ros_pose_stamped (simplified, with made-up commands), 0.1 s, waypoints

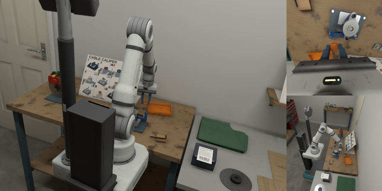R 483 51 145, 0 0 -100, -34 94 0, 28. Base. Camera -681 -375 852, 82 32 -47, 41 -91 10
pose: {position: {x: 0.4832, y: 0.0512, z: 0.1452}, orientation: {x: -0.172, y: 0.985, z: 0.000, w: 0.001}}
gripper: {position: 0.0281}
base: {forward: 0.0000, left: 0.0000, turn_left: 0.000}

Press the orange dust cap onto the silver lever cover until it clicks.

pose: {position: {x: 0.4306, y: 0.0881, z: 0.1452}, orientation: {x: -0.177, y: 0.984, z: 0.002, w: 0.003}}
gripper: {position: 0.0002}
base: {forward: -0.0001, left: 0.0001, turn_left: -0.001}
